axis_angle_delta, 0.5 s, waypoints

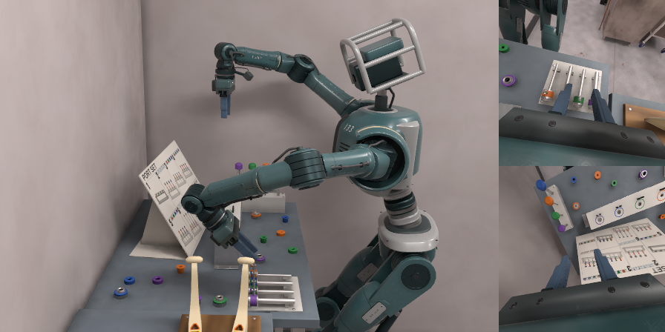R 535 -143 1144, -1 0 -100, 0 100 0, 45. L 360 397 888, -69 -11 -72, -15 99 -1, 37. Base. Camera 189 1678 1525, 14 -95 -29, -99 -15 2

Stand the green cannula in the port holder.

right position: 0.3 0.1 -0.3; rotation: -0.86 0.48 0.18 0.1
left position: 0.3 0.0 -4.3; gripper: 3.6
